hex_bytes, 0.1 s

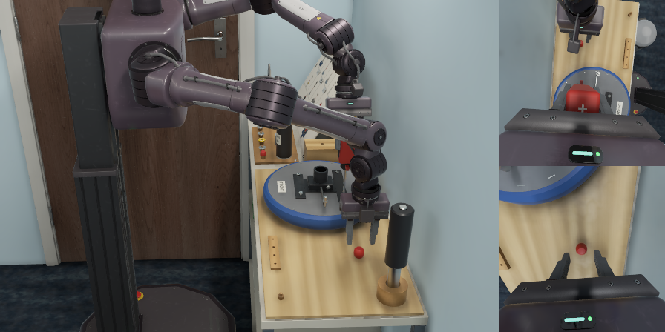R 270 970 1337, 0 100 0, 100 0 3, 46. L 250 801 1515, 1 93 -36, -100 0 -3, 42. Base. Camera 1035, 0 50 87, 100 0 0

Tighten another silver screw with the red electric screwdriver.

800800800800800800957800800800800800800B61800800800
